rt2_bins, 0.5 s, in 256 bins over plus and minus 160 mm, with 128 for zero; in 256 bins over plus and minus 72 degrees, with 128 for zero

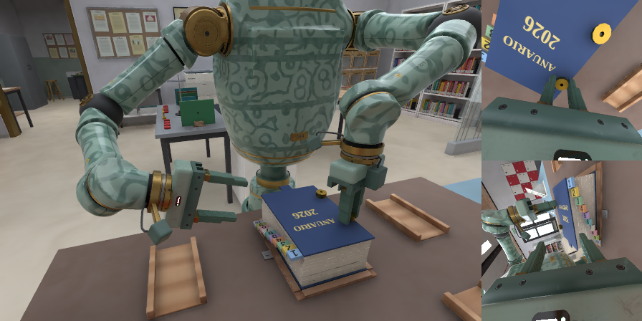R 347 -275 155, 8 95 -31, -3 -31 -95, 65. L 419 -61 108, 1 -1 -100, -28 96 -1, 23. Base. Camera 713 -401 403, -86 33 -40, 37 93 -3

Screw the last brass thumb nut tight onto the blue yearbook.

0 128 128 128 128 128 128 104 128 128 127 129 128 24 220 128 128 128
